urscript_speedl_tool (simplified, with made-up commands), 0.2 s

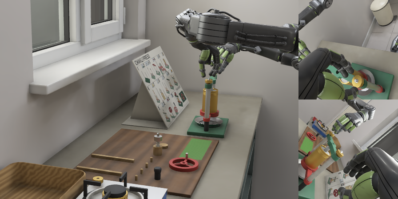R 304 381 2002, -44 80 -41, -36 -58 -73, 30, tips 15 25 124, 21 69 125, 4 70 125, -12 70 122, -28 72 109. L 224 348 1735, -2 100 2, -81 0 -58, 27, tips 15 -26 124, 24 -68 125, 6 -68 125, -10 -40 66, -21 -39 59. Base. Camera 588, 1 25 97, 100 -2 0

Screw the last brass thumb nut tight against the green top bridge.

right: speedl(in_tool([0.000, 0.000, 0.000, 0.00, 0.00, 0.00]), a=5)
right: rq_move(174)
right: set_thumb([0.000, 0.000, 0.000])
right: set_index([0.000, 0.000, 0.000])
right: set_middle([0.000, 0.000, 0.000])
right: set_ring([0.000, 0.000, 0.000])
right: set_little([0.000, 0.000, 0.000])
left: speedl(in_tool([-0.001, -0.002, 0.000, 0.00, 0.00, 0.07]), a=5)
left: rq_move(148)
left: set_thumb([0.000, 0.000, 0.000])
left: set_index([0.000, 0.000, 0.000])
left: set_middle([0.000, 0.000, 0.000])
left: set_ring([0.000, 0.000, 0.000])
left: set_little([0.000, 0.000, 0.000])
set_base([0.000, 0.000, 0.00])
